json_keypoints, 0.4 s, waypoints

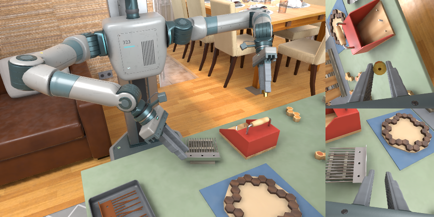R 705 11 92, 32 55 -77, 87 -50 0, 25. L 529 443 143, 60 -24 -77, -76 14 -64, 29. Camera 1260 -182 653, -81 20 -55, 28 96 -7
{"right": {"points": [666.7, -55.4, 184.8, 685.2, 22.3, 92.5, 724.5, -0.2, 92.5]}, "left": {"points": [457.3, 471.0, 234.8, 510.5, 446.0, 127.3, 547.8, 439.1, 158.6]}}

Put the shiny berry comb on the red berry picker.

{"right": {"points": [657.8, -12.0, 184.3, 660.9, 68.9, 92.3, 708.0, 51.4, 92.2]}, "left": {"points": [457.1, 470.8, 235.1, 512.6, 445.3, 129.5, 545.3, 439.3, 157.1]}}
